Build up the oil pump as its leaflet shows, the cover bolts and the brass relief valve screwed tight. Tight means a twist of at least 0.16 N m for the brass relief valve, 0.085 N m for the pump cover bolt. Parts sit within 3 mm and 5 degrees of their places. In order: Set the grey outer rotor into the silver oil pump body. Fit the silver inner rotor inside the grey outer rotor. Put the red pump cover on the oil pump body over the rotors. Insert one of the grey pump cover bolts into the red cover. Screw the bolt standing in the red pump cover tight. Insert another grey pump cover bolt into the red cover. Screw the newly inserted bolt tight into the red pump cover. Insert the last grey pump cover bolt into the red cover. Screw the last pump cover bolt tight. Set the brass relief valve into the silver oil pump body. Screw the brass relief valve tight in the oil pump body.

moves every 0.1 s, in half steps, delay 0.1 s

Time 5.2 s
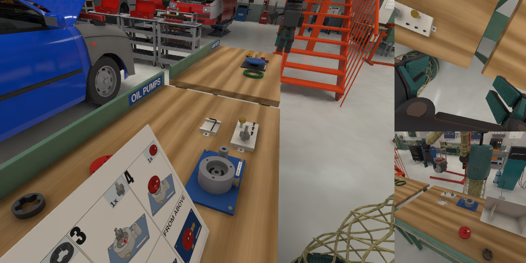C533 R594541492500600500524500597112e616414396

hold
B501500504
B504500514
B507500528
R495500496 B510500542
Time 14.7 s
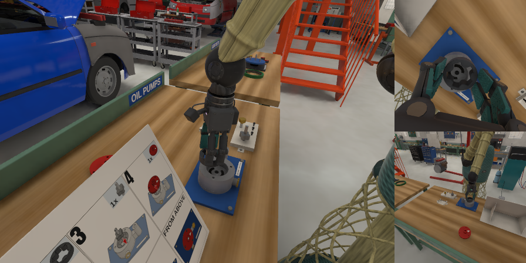C533 R520587365499600500485500599062e568422340

R519522499
R502516501
hold
hold
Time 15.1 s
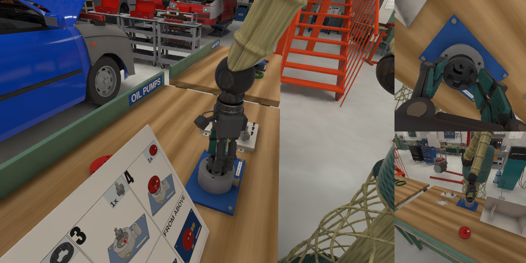C533 R522591365500600500485500599062e566423342

hold
hold
R498504499
R498508499
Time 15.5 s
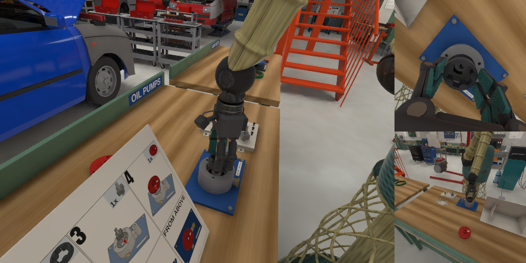C533 R522591365500600500485500599062e566424342

R498508499
R498508499500502500500
R500508500500516500500
R500506500500534500500
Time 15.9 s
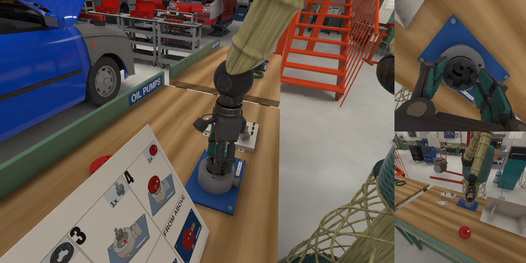C533 R522593365500600500490500600062e563425342

R500506500500548500500e501516463
R501504498500558500500
R501504498500562500500e501516467
R502506501500562500500e496512484
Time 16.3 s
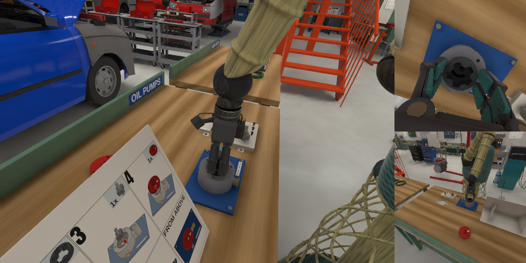C533 R522595365500600500531500595062e564429334

R502508501500546500500
R500508500500524500500
R501506498500510500500
R502502499
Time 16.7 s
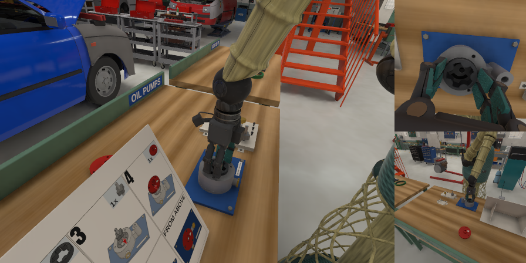C533 R522597365500600500553500585062e562431333

R502500501
hold
hold
R501500498500500500510
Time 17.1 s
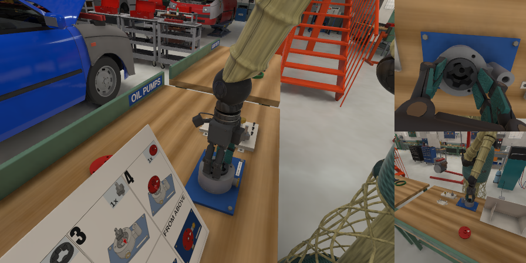C533 R522597365500600500552500585062e562431333

R501500498500500500508
hold
hold
hold
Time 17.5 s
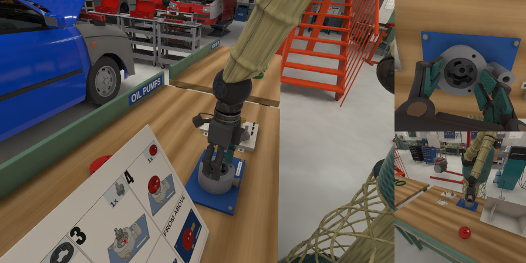C533 R522597365500600500552500585070e562431333

R502498501
R502496501
R500486500e510488507
R500472500e521478513
R500456500e536470506
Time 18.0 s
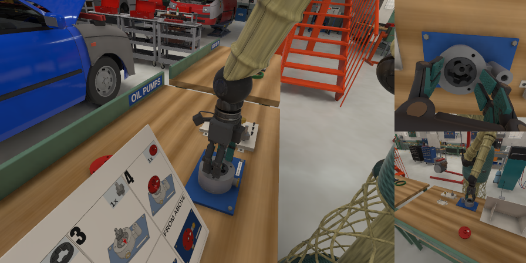C533 R522594365500600500552500585070e564428334

R500448500e544466507
R500456500e536472504
R500472500
R500488500
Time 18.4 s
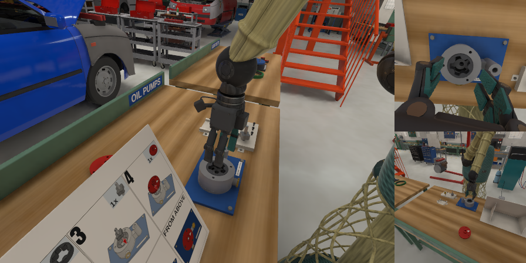C533 R522585365500600500553500585070e572422335

hold
hold
hold
Re498496514
Re496492526
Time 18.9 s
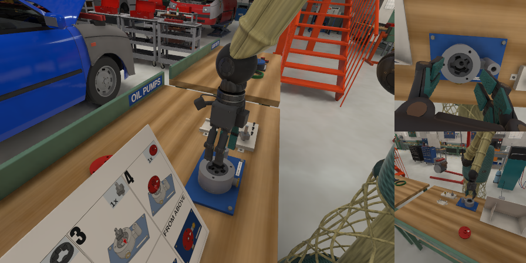C533 R522585365500600500552500585070e572422336

hold
hold
hold
hold
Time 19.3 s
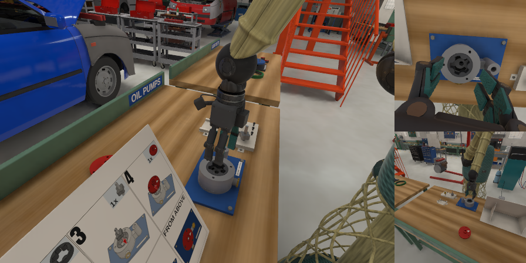C533 R522585365500600500552500585070e572421338

B500500496
B500500484
B500500468
B500500454
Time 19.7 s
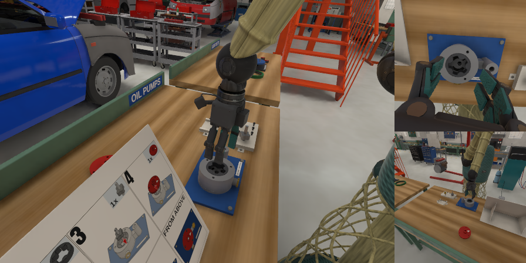C533 R523585370500600500555500583070e572421342

R501500504 B500500443
B500500435
R501498502 B500500430
R502498501 B500500430
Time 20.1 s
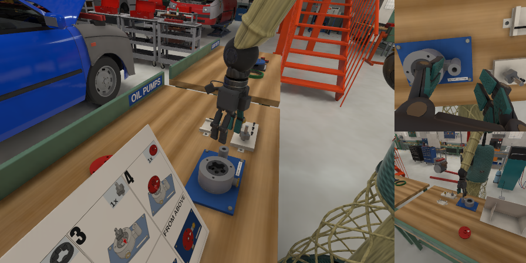C533 R531585396500600500569500572070e575421362

B500500434
B500500442
B500500453
R499500498 B500500467
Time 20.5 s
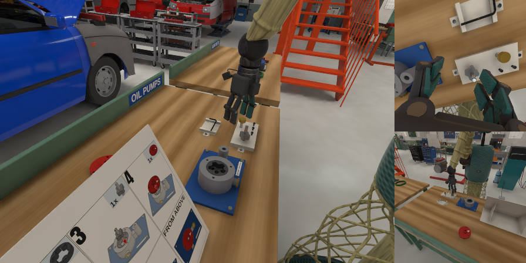C533 R545585421500600500581500558070e581421378

B500500483
R497500495
hold
hold
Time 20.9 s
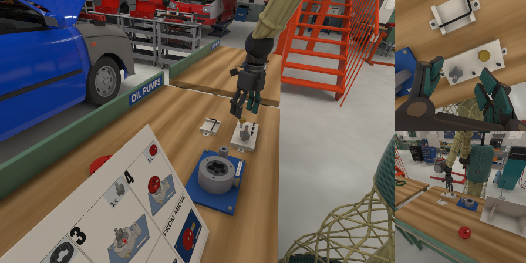C533 R549585427500600500584500554070e583421380

hold
R502498499500500500470
R505494491
R509490484
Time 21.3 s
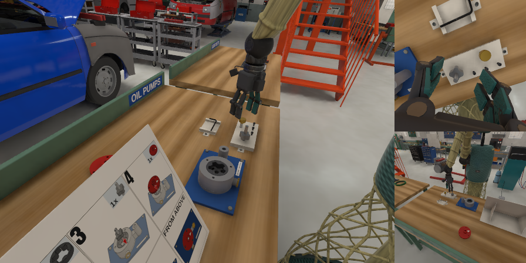C533 R549584426500600500584500554067e583421379

R512500481
R511514483
R505520489
R501516496
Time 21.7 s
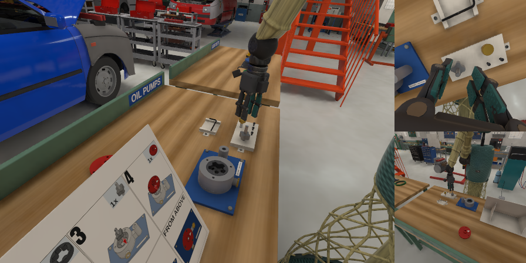C533 R552585422500600500584500554040e583421379

R501508498
R502502501
hold
hold
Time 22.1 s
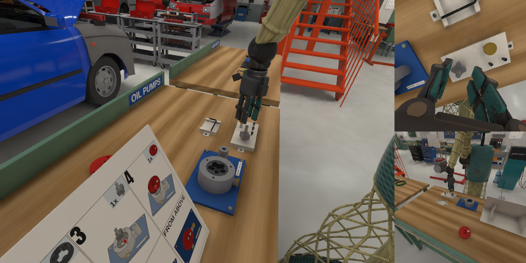C533 R552587422500600500584500554040e582421381

hold
hold
R499512498500500500484
R498528499
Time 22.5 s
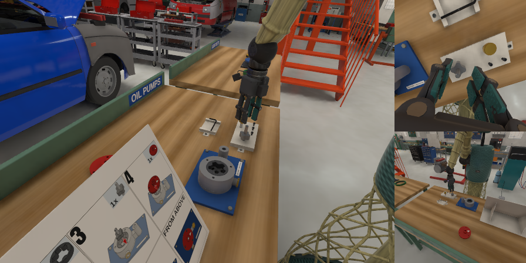C533 R552588422500600500584500554040e582422382

R498540501
R500544500
R500534500
R500520500
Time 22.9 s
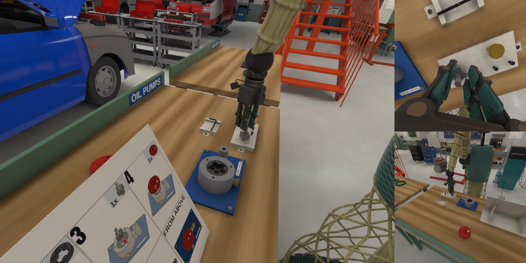C533 R551597423500600500584500554024e576426390

R501508498
hold
hold
R500500500500500500476
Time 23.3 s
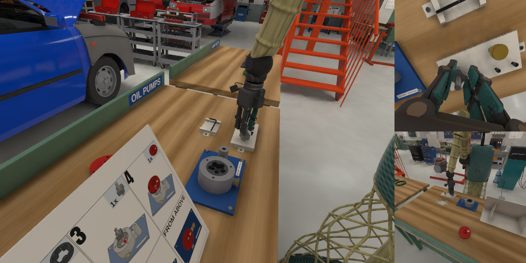C533 R551598422500600500584500554024e575427391

hold
hold
hold
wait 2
Re502498509
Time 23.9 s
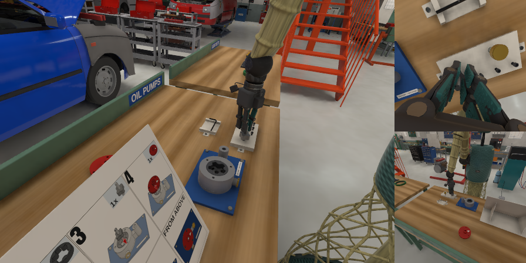C533 R551598422500600500584500555011e575427391

Re508494529
Re512492545
Re512492545
Re510494543
